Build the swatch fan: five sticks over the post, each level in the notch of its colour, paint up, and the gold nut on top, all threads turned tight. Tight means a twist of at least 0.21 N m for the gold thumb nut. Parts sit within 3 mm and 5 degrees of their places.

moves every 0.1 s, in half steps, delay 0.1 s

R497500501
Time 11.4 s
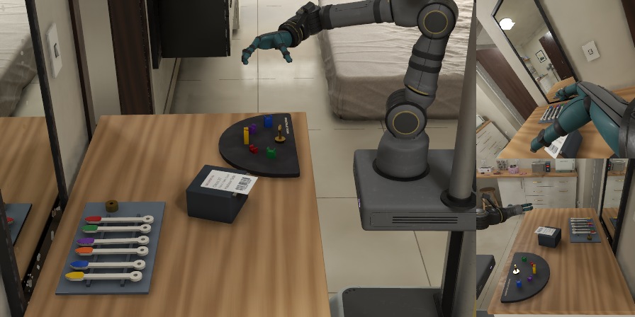C531 R511680664496523403400495503081t513490603i518589604m503590605e612664685

Rm500499500
Ri498500500m500484499
Ri496500500m500463488
Ri496500500m501452468
Ri497500500m502462462
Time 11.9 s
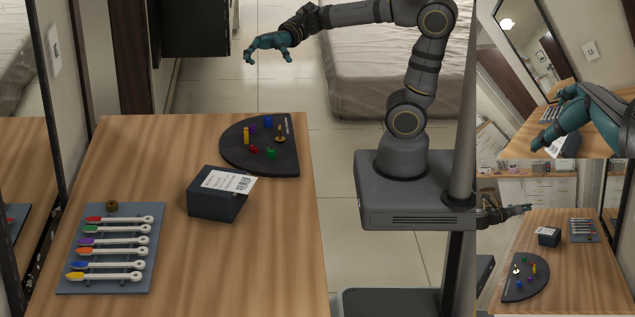C531 R511680664496523403400495503070t513490603i515589604m504555595e612664685

Rm502482471
hold
Rm500498494
Rm500499496
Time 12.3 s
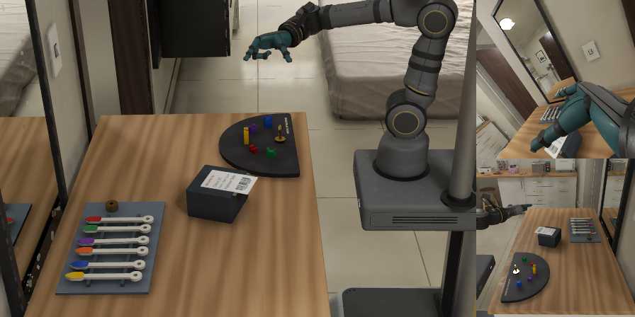C531 R511680664496523403400495503061t513490603i513589604m505537566e612664685

Rm500500497 B500503500
B500510500
B501520501
B501530501
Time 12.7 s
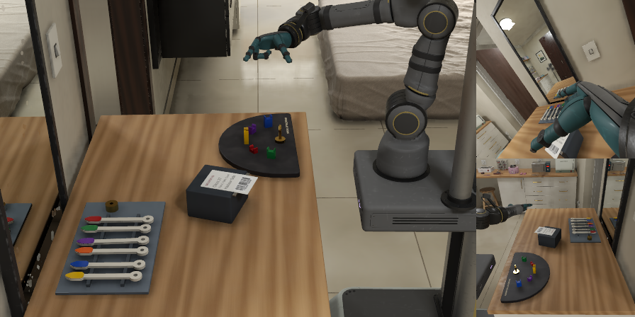C531 R510680661496522403400495503061t513489603i513589604m505537563e612664681

B502540502
B502548502
B502556502
B502563502
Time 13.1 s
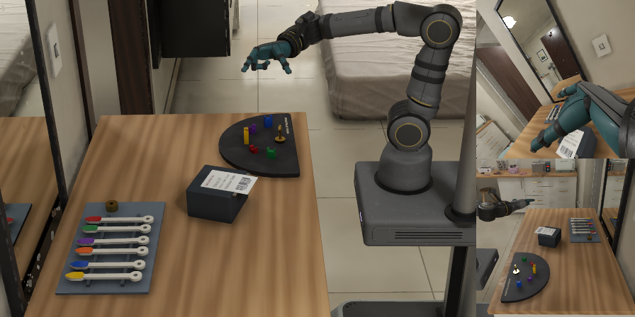C531 R509680642496522403400495503061t513489603i513589604m505537563e610664663

B503568503
B503572503
B503574503
B502574503
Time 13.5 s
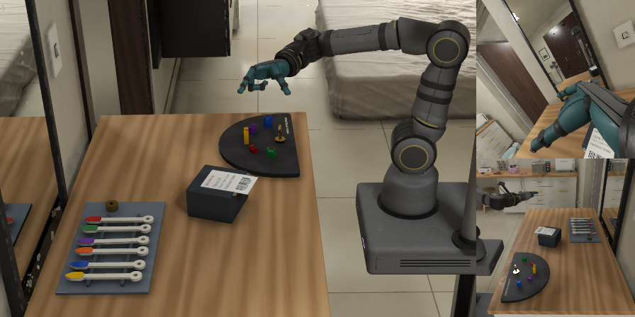C531 R507680613497523403400495502061t513489603i513589604m505537563e608664634

B503573503
B503571503
R499500502 B503568502
B502562502
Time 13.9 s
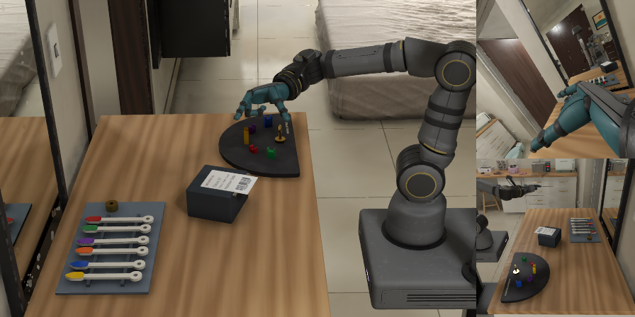C531 R505680580498523403400495501061t513489603i513589604m505537563e606664606

B502555502
B502547502
B501539502
B501530501
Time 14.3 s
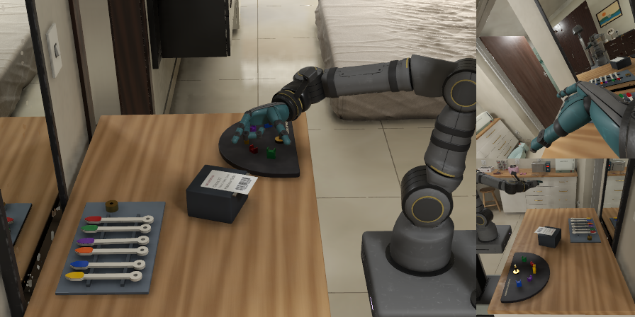C531 R504680561498523403400495501061t513489603i513589604m505537563e605664586

B501519501
B501509500
hold
hold
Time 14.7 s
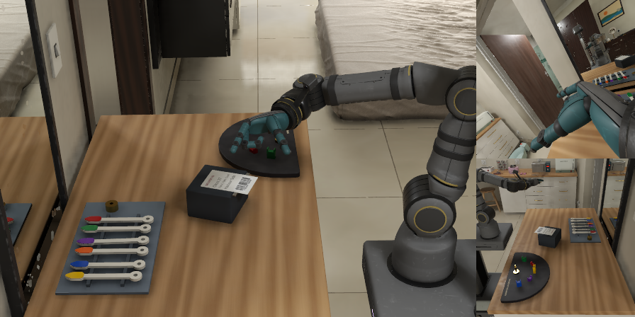C531 R504680558498523403400495501061t513489603i513589604m505537563e605664581

hold
hold
R482508511508504494500t500505501i499496501
R463518524517510486500t500510501i499490501
R435532540529522476500t500511501i500489501
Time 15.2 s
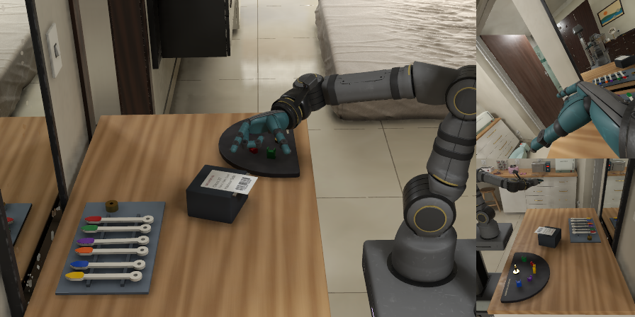C531 R503681558498525403400497501058t513492604i513587605m505537563e603664581

R416544553538530468500t500513500i500487500
R398552562543540463500t500512500i500488500
R390558570546548462500t500512500i500487500
R385560570544554466500t500514500i500487500
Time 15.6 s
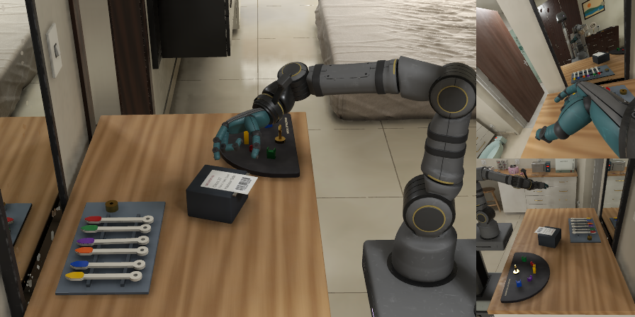C531 R488689568488547413403514521035t513506604i513571605m505537563e592663582

R385560570543560470500t500512500i500488500
R383562570540564475500t500509500i500490500
R384562568538568481500t500508500i500495500
R384562568534570486500t500502500i500496500
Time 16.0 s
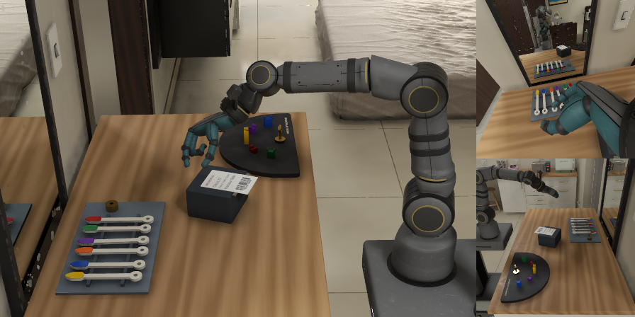C531 R467701581472571435421522558015t513519605i513557605m505537563e578665584

R384562566530572491500t500503500i500498500
R386564567527574496500t500502499i500495499m500500499
R386568567525574502500t500502500i500499500
R392572562521572507500
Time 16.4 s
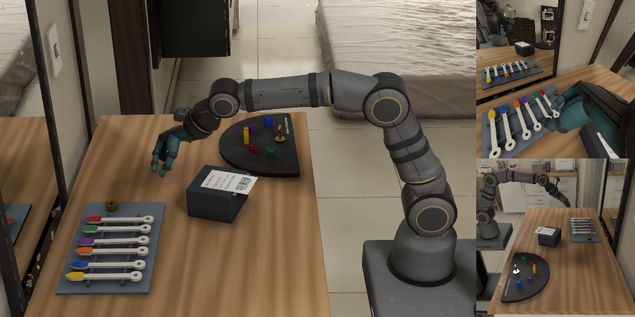C531 R447713595455582464455513588010t513523604i513554605m505537562e557673581

R398578558517568512500
R413584550514558515500i500501500m500500501
R428588542512548514500
R454578527507532511500
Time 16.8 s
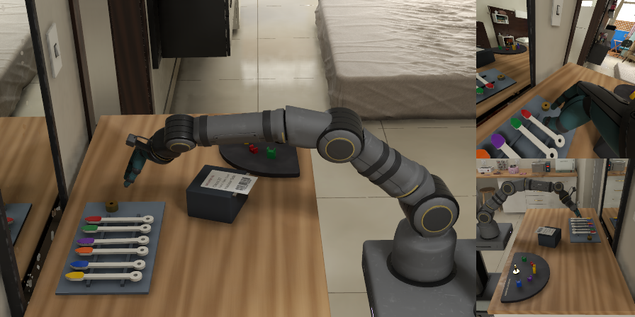C531 R429726606442581493491502600010t513523605i513555605m505537562e537692576

R474562515
R492536506501506504500
hold
hold
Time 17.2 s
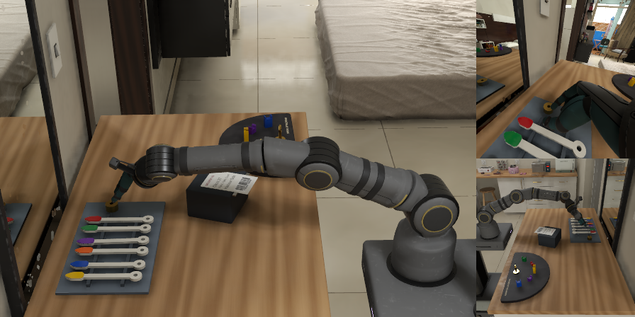C531 R424737608438579501502500600010t513523605i513555605m505537563e533699576

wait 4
R501498503
hold
hold
hold
R499520496
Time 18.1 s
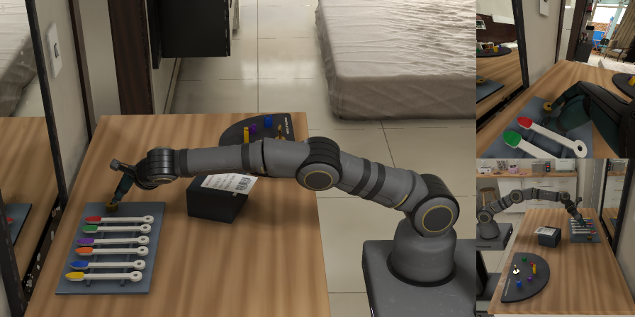C531 R424736609438579501502500600010t513523605i513555605m505537563e533699576

R499542491
R499560489
R499562491
R500552494
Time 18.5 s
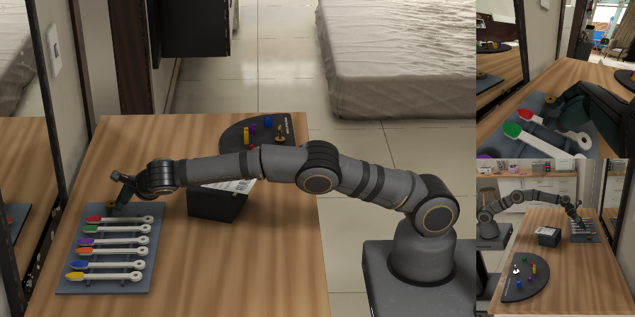C531 R424745607438579501502500600010t513523605i513555605m505537563e532701574

R501542498
R500524500
hold
hold
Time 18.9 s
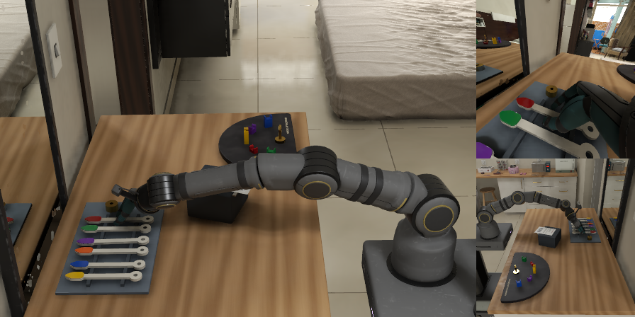C531 R424751607438579501502500600010t513523605i513555605m505537563e532703573

Rt500503500i500498500
Rt500506500i500496500
Ri500496500
Rt499505500i500495500
Rt500505500i501495500
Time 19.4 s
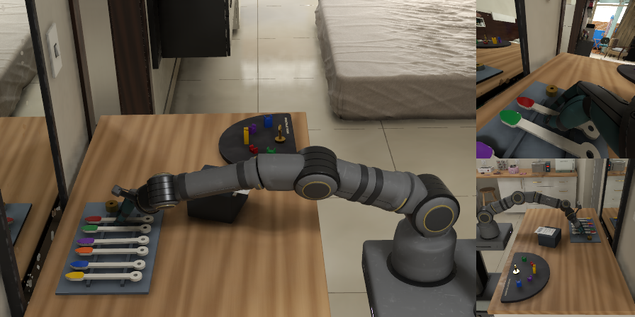C531 R424751607438579501502500600004t513528605i513552605m505537563e532703573

Rt500501500i500499500
Rt501505498i501496498m500500499
Rt501509497i501492497m500500497
Rt501511496i502489496
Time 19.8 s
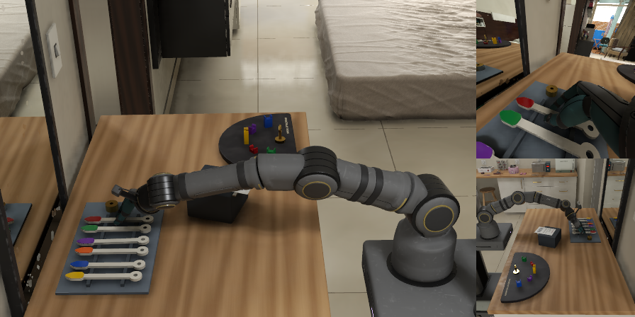C531 R424751607438579501502500600002t513529605i513550605m505537562e532703573

R499494502m500500497
R501486503m500500497
R502478501
R502472501t501510497m500500497
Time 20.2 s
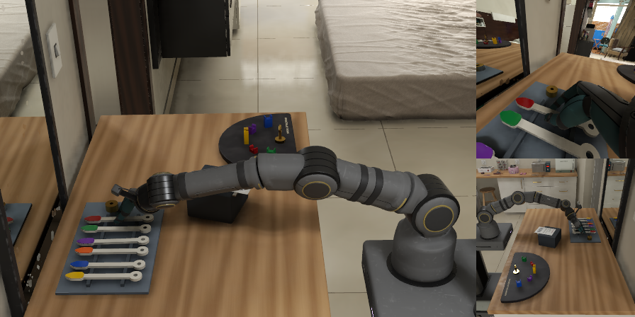C531 R424749607438579501502500600001t513530604i514550605m506537559e532702573

R500474500
R499480502
Rm500500498
hold
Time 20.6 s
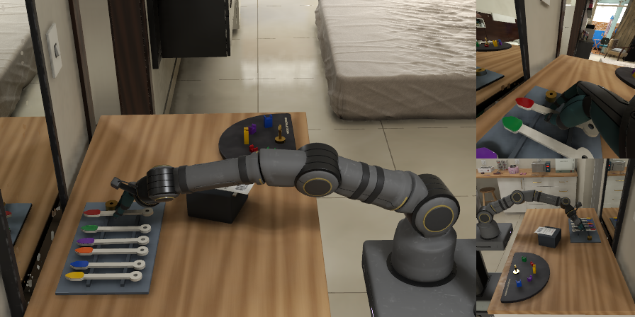C531 R424745607438579501502500600001t513530604i514550605m506537556e532701574

hold
R500478500m500500498
R503452503
R511420512500498500500
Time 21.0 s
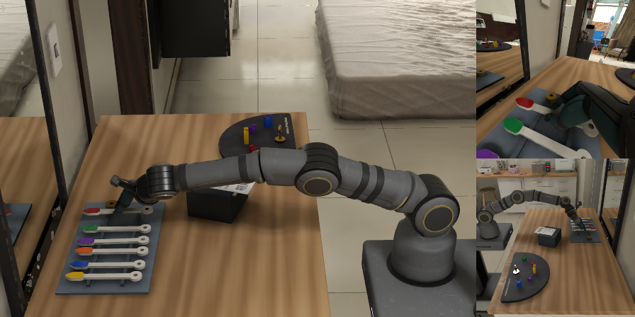C531 R424742607438579501502500600001t513530604i514550605m506537554e533700574

R525406527501494498500
R554418555501488498500
R581444581501482496500
R604472602499478496500
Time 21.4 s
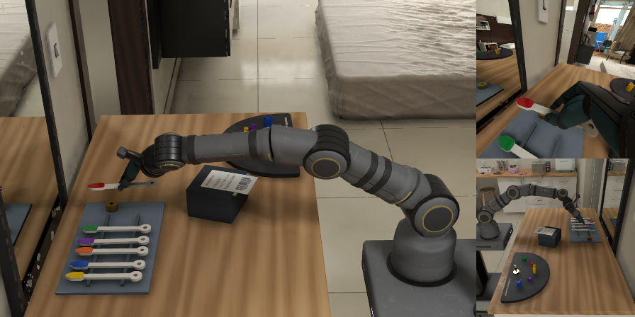C531 R432728614439579498496500600001t513530604i514550605m506537553e541687577

R612488611499476496500
R615498612499476497500
R615502612499476497500
R615502612499476497500
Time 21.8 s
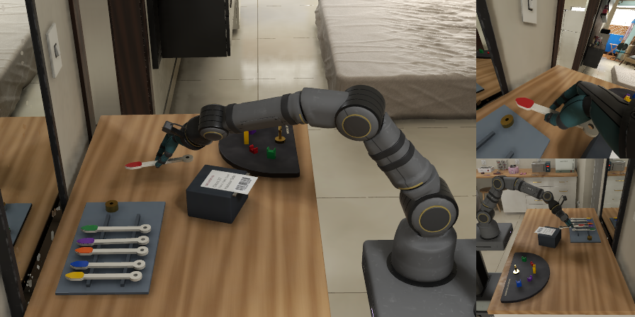C531 R452727633441580489481500598001t513530604i514550605m506537553e558673585

R615500614499474497500
R613500614501474498500
R612500611501474498500
R611500613500476500500
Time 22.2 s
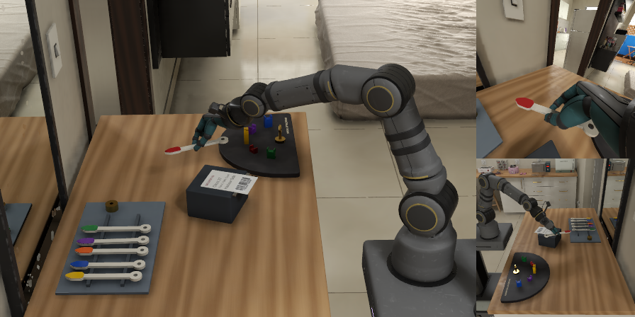C531 R475727655445581479465501594001t513530604i514550605m506537553e572668596

R613498614499476502500
R613498614499474504500
R612502611499474504500e537516560
R605510607499476504500
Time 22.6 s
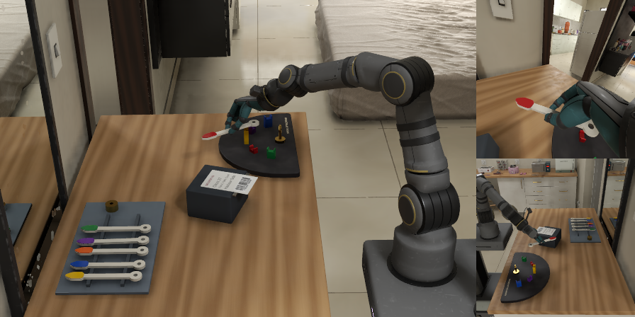C531 R492727672447580471453501588001t513530604i514550605m506537553e581669607

R596522596499480502500
R570532571499484502500
R543536543
R519528519
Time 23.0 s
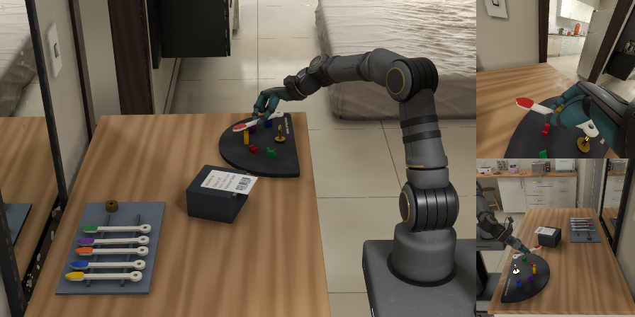C531 R506732685449579465444500583001t513530604i514550605m506537553e585674616

hold
R500504500500500500500t502510497m500501499
hold
R498500499
